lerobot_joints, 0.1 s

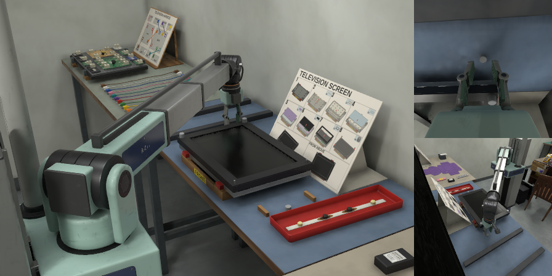R joints -45 88 258 258 0 -88 -45, 740 688 852, 0 0 -100, 100 -1 0, 36. Torso joints 631. Base. Camera -118 -1017 1632, 37 84 -40, 90 -43 -6
{"j1.pos": -44.9, "j2.pos": 87.5, "j3.pos": 257.9, "j4.pos": 257.9, "j5.pos": 0.1, "j6.pos": -87.6, "j7.pos": -44.7, "grip.pos": 37, "t1.pos": 631.3, "forward.pos": 0.0, "left.pos": 0.0, "turn_left.pos": 0.0}

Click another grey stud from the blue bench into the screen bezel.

{"j1.pos": -44.9, "j2.pos": 87.3, "j3.pos": 257.9, "j4.pos": 257.9, "j5.pos": 0.2, "j6.pos": -87.3, "j7.pos": -44.7, "grip.pos": 37, "t1.pos": 631.4, "forward.pos": 0.0, "left.pos": 0.0, "turn_left.pos": 0.0}
